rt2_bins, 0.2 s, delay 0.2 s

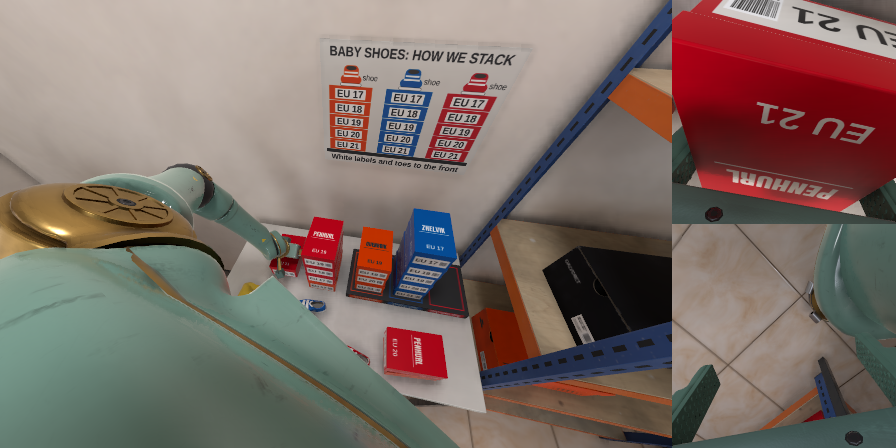R 26 -310 561, 0 0 -100, 1 100 0, 110. L 329 495 757, 39 22 -89, -52 86 -1, 98. Base. Head 41 50. Camera 87 51 1507, 48 42 -77, 65 -76 0

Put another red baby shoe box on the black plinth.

0 128 128 128 128 128 128 0 128 128 134 128 128 128 36 128 128 128 128 128
